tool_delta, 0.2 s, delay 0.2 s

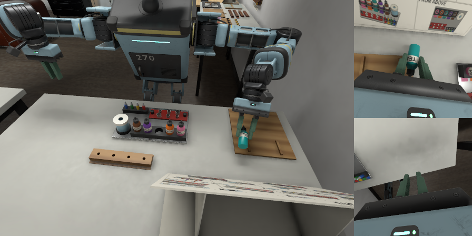R -483 374 602, 0 100 -1, -99 0 15, 19. L 243 457 374, -16 78 -60, -96 0 26, 29. Base. Camera 543, 1 71 70, 100 -2 0

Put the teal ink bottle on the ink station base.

R500500500 L497509498510472483471 B500500500
